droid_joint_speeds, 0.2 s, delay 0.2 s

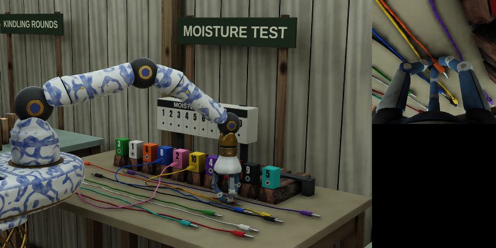R joints 32 69 -8 59 8 53 27, 551 -350 795, -1 0 -100, 40 -92 0, 16, tips 0 -12 148, 15 10 147, -14 9 147. Torso joints 565. Base. Camera -884 -1360 1364, 76 63 -18, 64 -77 1

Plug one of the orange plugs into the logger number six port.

[0.00, -0.01, 0.00, 0.02, 0.00, -0.01, 0.00, 1.00, 0.000, 0.039, -0.021, -0.051, -0.034, -0.036, 0.052, -0.027, -0.036, 0.000, 0.000, 0.000, 0.00]
